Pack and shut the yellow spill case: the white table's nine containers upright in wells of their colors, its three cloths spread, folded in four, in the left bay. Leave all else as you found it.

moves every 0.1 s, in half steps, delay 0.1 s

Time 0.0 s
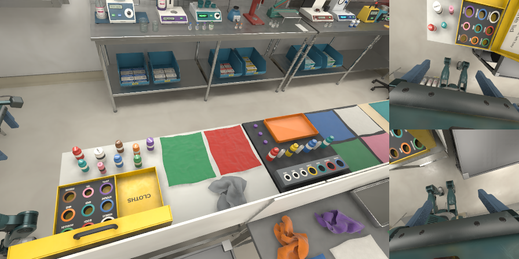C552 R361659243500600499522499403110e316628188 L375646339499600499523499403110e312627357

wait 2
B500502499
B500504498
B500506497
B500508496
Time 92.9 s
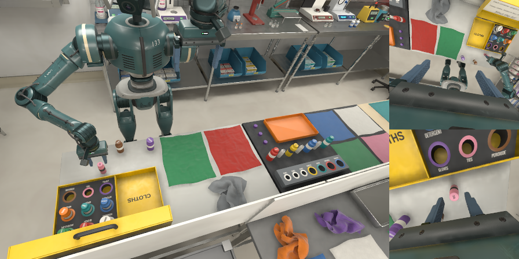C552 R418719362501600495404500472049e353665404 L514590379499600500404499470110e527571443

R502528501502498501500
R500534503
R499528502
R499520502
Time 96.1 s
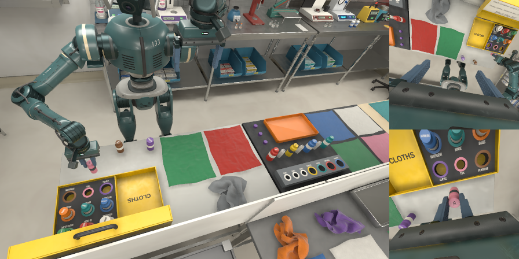C552 R415705350502600496404501471024e355660399 L514590379499600500404499470110e527571443

R480506415
R483534436
R488560458
R496562481
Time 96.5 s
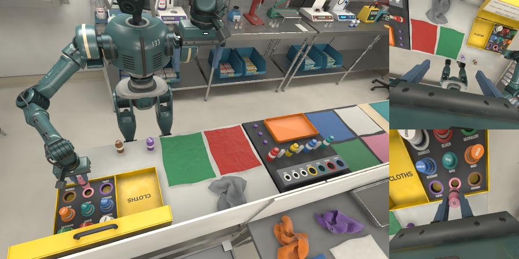C552 R411709335502600496404501471024e362659394 L514590379499600500404499470110e527571443

R500546494
R500522500
hold
hold
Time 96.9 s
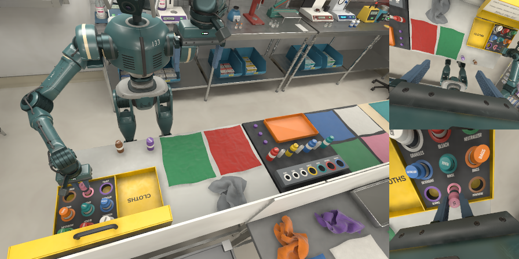C552 R411717333502600495404500471024e364663395 L514590379499600500404499470110e527571443

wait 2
R500500500
R500504500
R500508500
R500510500
R500512500
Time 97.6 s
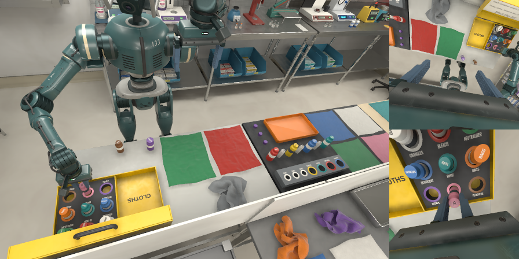C552 R411718333502600495404500471024e364663395 L514590379499600500404499470110e527571443

R500512500
R503512500
R503510500
R500510500
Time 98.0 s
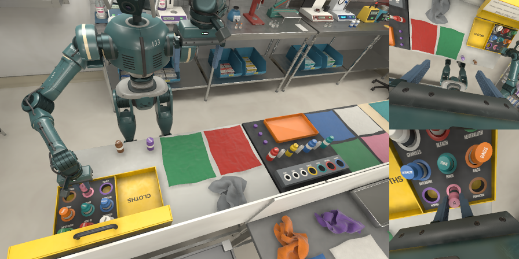C552 R411720333501600495404500471024e364664395 L514590379499600500404499470110e527571443

R499512502
R499512502
R500512500
R500512500
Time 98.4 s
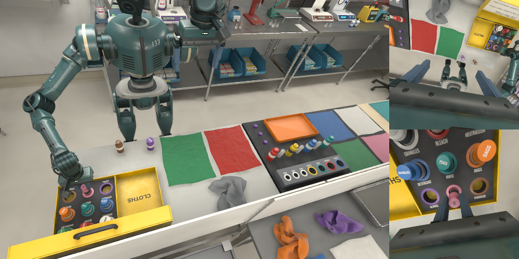C552 R411723333501600495404500471024e364665395 L514590379499600500404499470110e527571443

R500512500
R500510500
R500508500
R500508500
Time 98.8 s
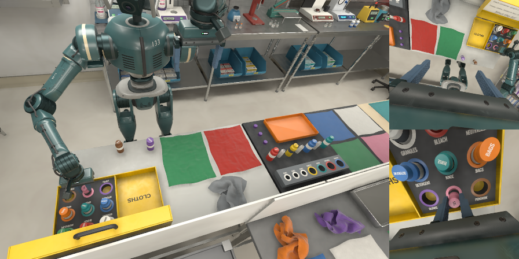C552 R411725333502600495404500471024e365666395 L514590379499600500404499470110e527571443

R500500500
hold
hold
hold
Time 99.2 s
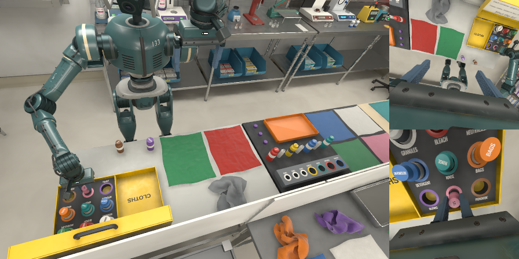C552 R411725333502600495404500471024e365666395 L514590379499600501404499470110e527571443

hold
hold
R500500500500500500516
hold
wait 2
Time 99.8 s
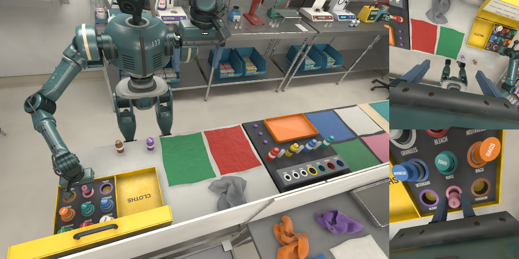C552 R411725333502600495404500471030e365666395 L514590379499600500404499470110e527571443

hold
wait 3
R500482500
R500460500
R502438507
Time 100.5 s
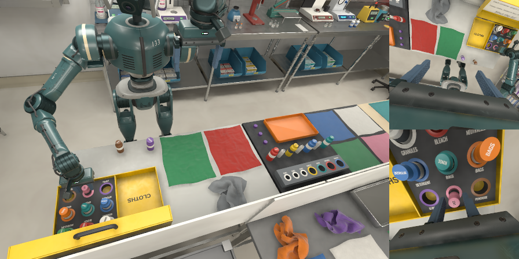C552 R411724333501600495404500471040e365665395 L514590379499600501404499470110e527571443

R508430522500500500509
R517446545500496500500
R523470569502494501500
R525488582502492501500
